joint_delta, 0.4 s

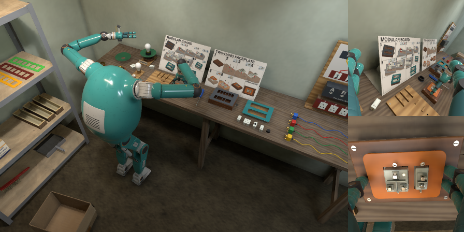R joints 69 66 -48 106 80 -93 140, 475 -253 867, 1 2 -100, 5 -100 -1, 111, tips 0 -66 145, 12 62 146, -12 62 147. L joints 35 88 -8 118 133 -17 71, 532 214 1163, 64 -76 -7, -70 -62 35, 126, tips 0 75 145, 12 -74 147, -12 -74 147. Torso joints 446. Base. Camera -862 -991 2171, 58 35 -73, 51 -86 0

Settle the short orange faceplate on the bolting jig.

R497502502501501503499510t500497500i500506500m500509500 Lt500500501i500500500m500500500 B500500500
